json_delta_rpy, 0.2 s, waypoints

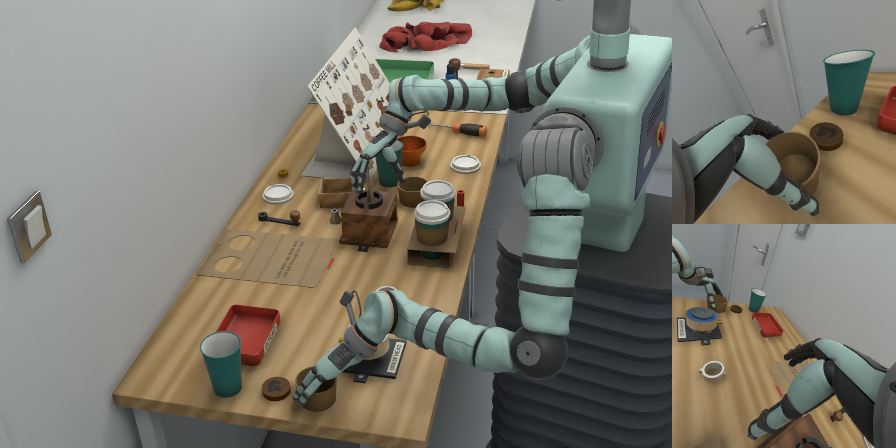R 462 -7 205, -23 21 -95, 67 74 0, 81, tips 13 -11 103, 18 89 104, 4 89 105. L 376 447 40, 48 -9 -87, -18 -98 0, 81, tips 12 10 103, 18 -89 104, 3 -89 105. Base. Camera -322 1490 1182, 44 -72 -54, -87 -48 -6

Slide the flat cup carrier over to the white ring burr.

{"right": {"position": {"x": -0.3, "y": -0.5, "z": 0.0}, "rotation": {"roll": 0.1, "pitch": 0.0, "yaw": -0.1}, "thumb": {"thumb_x": 0.0, "thumb_y": -0.6, "thumb_z": 0.0}, "index": {"index_x": 0.0, "index_y": 0.2, "index_z": -0.1}, "middle": {"middle_x": 0.0, "middle_y": 0.2, "middle_z": 0.0}}, "left": {"position": {"x": 0.0, "y": -0.4, "z": 0.3}, "rotation": {"roll": -0.2, "pitch": -0.1, "yaw": -0.3}, "thumb": {"thumb_x": 0.2, "thumb_y": 0.3, "thumb_z": -0.3}, "index": {"index_x": -0.1, "index_y": -0.3, "index_z": -0.1}, "middle": {"middle_x": 0.1, "middle_y": -1.1, "middle_z": -0.1}}, "base": {"forward": 0.0, "left": 0.4, "turn_left": 0.0}}
